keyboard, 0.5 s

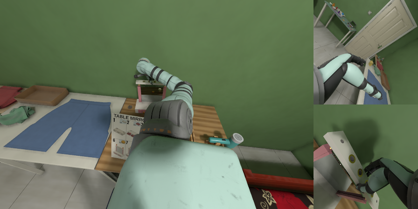R -15 455 703, 35 94 -1, 1 1 100, 31, tips 13 17 104, 18 60 105, 3 61 105. L -405 357 -122, -32 -1 95, 91 -29 31, 81, tips 13 10 103, 18 -89 104, 3 -89 105. Base. Head -80 45. Camera 720, 3 71 71, 100 -5 0

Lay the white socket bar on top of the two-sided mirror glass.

R> f12 x15
